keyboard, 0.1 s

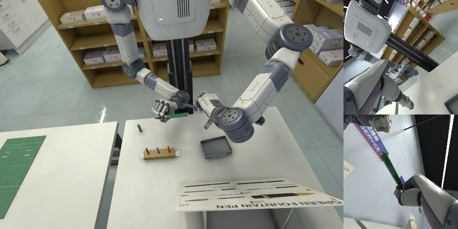R -121 553 425, -52 20 -83, -13 -98 -15, 0, tips 35 62 106, 21 42 64, 6 40 64, -10 38 59, -22 37 55. L 68 510 428, -34 87 35, 6 39 -92, 96, tips 16 11 123, 24 -103 125, 6 -99 126, -10 -38 64, -21 -38 58. Base. Camera 755, -9 76 64, 99 11 0

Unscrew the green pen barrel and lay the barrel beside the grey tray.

-
